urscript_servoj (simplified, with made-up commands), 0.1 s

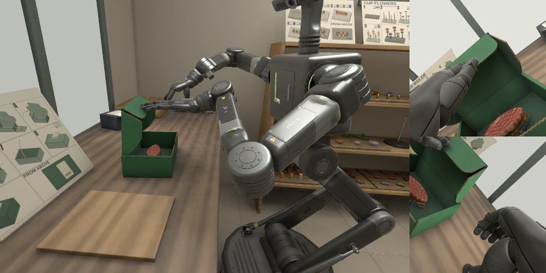R joints 125 69 -121 128 56 -45 55, 477 -223 931, 20 8 -98, 92 34 21, 50, tips 14 15 125, 21 79 125, 4 80 125, -12 80 122, -27 82 109. L joints 63 25 -67 126 4 -90 65, 500 9 922, 48 -9 -87, -85 17 -49, 29, tips 55 -104 74, 27 -142 99, 5 -154 102, -18 -144 99, -40 -123 85. Torso joints 218. Base. Camera 454 761 1167, -10 -93 -35, -99 10 4
right: servoj([2.1766, 1.2085, -2.1038, 2.2417, 0.9784, -0.7818, 0.9670])
right: rq_move(123)
right: set_thumb([0.014, 0.015, 0.125])
right: set_index([0.021, 0.079, 0.125])
right: set_middle([0.004, 0.080, 0.125])
right: set_ring([-0.012, 0.080, 0.122])
right: set_little([-0.027, 0.082, 0.109])
left: servoj([1.1010, 0.4282, -1.1649, 2.1920, 0.0751, -1.5655, 1.1263])
left: rq_move(178)
left: set_thumb([0.055, -0.104, 0.074])
left: set_index([0.027, -0.142, 0.099])
left: set_middle([0.005, -0.154, 0.102])
left: set_ring([-0.018, -0.144, 0.099])
left: set_little([-0.040, -0.123, 0.085])
set_torso([0.218])
set_base([0.000, 0.000, 0.0000])

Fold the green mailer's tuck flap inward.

right: set_thumb([0.015, 0.015, 0.125])
right: set_middle([0.004, 0.080, 0.126])
left: servoj([1.1002, 0.4279, -1.1591, 2.1811, 0.1024, -1.5667, 1.1216])
left: rq_move(184)
left: set_thumb([0.055, -0.104, 0.075])
left: set_index([0.027, -0.143, 0.098])
left: set_middle([0.004, -0.148, 0.106])
left: set_ring([-0.018, -0.144, 0.098])
set_base([0.000, 0.000, 0.0005])
